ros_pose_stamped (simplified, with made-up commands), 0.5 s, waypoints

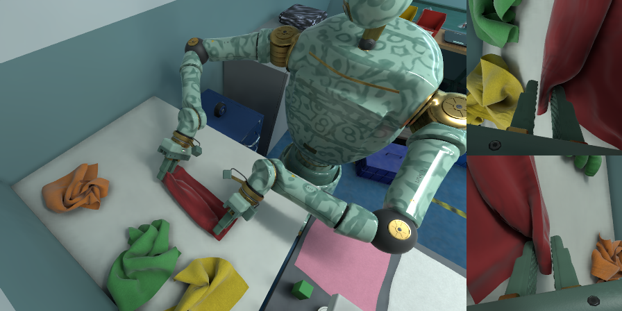R 647 -265 805, 77 14 -62, 62 4 78, 17. L 632 -9 806, 79 -7 -62, -62 -3 -79, 17. Base. Camera 761 140 1405, -45 -41 -79, -71 71 4
right_pose: {position: {x: 0.6466, y: -0.2650, z: 0.8050}, orientation: {x: 0.601, y: 0.670, z: 0.344, w: 0.267}}
right_gripper: {position: 0.0166}
left_pose: {position: {x: 0.6318, y: -0.0092, z: 0.8065}, orientation: {x: -0.636, y: 0.635, z: -0.336, w: 0.282}}
left_gripper: {position: 0.0167}
base: {forward: 0.0000, left: 0.0000, turn_left: 0.000}

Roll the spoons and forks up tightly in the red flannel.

right_pose: {position: {x: 0.6483, y: -0.2779, z: 0.8063}, orientation: {x: 0.601, y: 0.670, z: 0.344, w: 0.267}}
left_pose: {position: {x: 0.6324, y: 0.0038, z: 0.8076}, orientation: {x: -0.636, y: 0.635, z: -0.336, w: 0.282}}
